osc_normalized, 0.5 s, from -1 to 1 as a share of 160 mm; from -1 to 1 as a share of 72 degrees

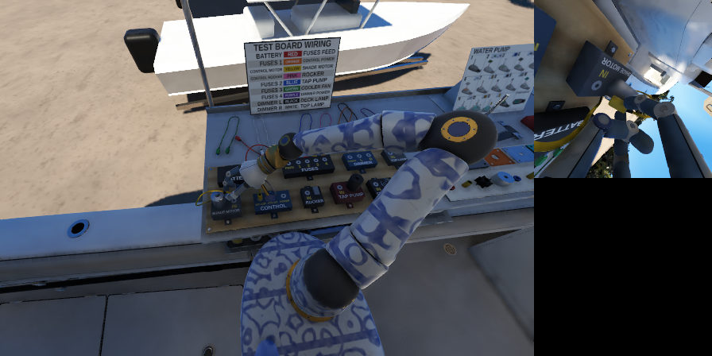R 352 219 105, -11 78 -61, -8 60 79, 19, tips 0 27 100, 12 3 144, -12 2 144. Base. Head -8 55. Camera 12 141 648, 57 -8 -82, -14 -99 0

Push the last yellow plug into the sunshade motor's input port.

[-0.005, 0.002, -0.015, 0.000, 0.000, 0.000, 0.78, 0.000, 0.000, 0.000, 0.000, 0.000, 0.000, 0.000, 0.000, 0.000, 0.000, 0.000, 0.000, 0.000, 0.000]
